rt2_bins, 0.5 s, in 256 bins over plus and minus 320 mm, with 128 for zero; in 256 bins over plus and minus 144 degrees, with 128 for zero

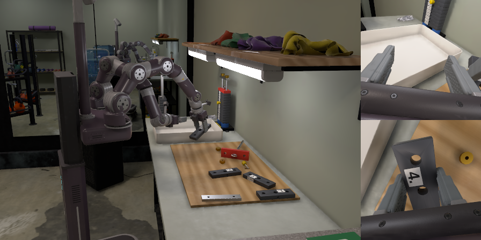R 586 -54 127, 32 14 -94, 40 -92 -1, 50. L 482 50 179, 80 57 -16, 58 -82 -2, 84. Base. Camera -273 -1617 662, 40 88 -26, 91 -42 0

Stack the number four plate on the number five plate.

0 123 151 131 129 127 133 147 146 109 113 129 126 123 28 128 128 128
